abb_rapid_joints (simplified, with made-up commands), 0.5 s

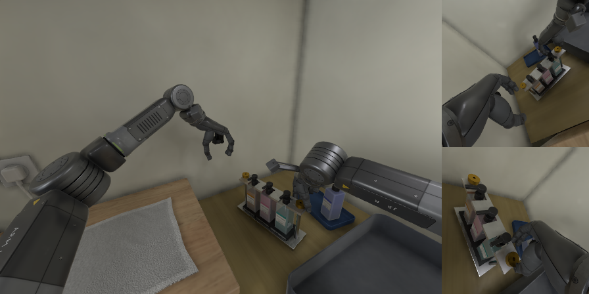R joints 106 12 -88 74 -117 74 -122, 642 15 908, 0 0 -100, 99 14 0, 36, tips -6 16 121, 23 67 125, 6 67 124, -10 42 58, -21 41 53. L joints 115 45 -79 66 102 -79 -17, 629 280 1043, -1 1 -100, -77 64 1, 54, tips 15 -12 124, 24 -81 125, 6 -81 125, -10 -41 66, -22 -39 60. Torso joints 176. Base. Head 25 14. Camera 171 37 1292, 82 42 -40, 42 -90 -8
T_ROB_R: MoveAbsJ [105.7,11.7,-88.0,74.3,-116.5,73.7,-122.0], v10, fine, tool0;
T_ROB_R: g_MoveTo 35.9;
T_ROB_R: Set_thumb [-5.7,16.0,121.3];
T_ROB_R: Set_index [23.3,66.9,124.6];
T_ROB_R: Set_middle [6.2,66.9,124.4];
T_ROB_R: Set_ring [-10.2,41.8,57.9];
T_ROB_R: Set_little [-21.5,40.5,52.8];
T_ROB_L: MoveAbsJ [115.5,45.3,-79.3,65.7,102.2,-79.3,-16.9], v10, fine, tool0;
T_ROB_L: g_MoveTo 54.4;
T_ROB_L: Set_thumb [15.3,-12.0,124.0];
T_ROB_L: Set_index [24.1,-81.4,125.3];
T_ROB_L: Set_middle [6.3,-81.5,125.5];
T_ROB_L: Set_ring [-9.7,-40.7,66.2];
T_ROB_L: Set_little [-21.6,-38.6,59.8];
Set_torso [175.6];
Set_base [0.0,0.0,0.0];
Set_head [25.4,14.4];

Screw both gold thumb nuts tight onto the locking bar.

T_ROB_R: MoveAbsJ [106.4,7.2,-88.7,72.7,-117.7,76.6,-115.4], v60, fine, tool0;
T_ROB_R: g_MoveTo 25.4;
T_ROB_R: Set_thumb [26.6,33.3,122.7];
T_ROB_R: Set_index [23.3,69.7,125.6];
T_ROB_R: Set_middle [6.2,69.0,124.9];
T_ROB_R: Set_ring [-10.1,40.6,63.9];
T_ROB_R: Set_little [-21.7,39.4,57.9];
T_ROB_L: MoveAbsJ [115.3,45.1,-79.3,65.2,102.3,-79.3,-17.3], v10, fine, tool0;
T_ROB_L: g_MoveTo 54.8;
T_ROB_L: Set_thumb [15.1,-11.3,123.7];
T_ROB_L: Set_index [24.7,-81.4,124.9];
T_ROB_L: Set_middle [6.3,-81.7,125.5];
T_ROB_L: Set_little [-21.4,-38.5,59.8];
Set_base [-0.1,-0.2,0.0];
Set_head [25.2,14.4];
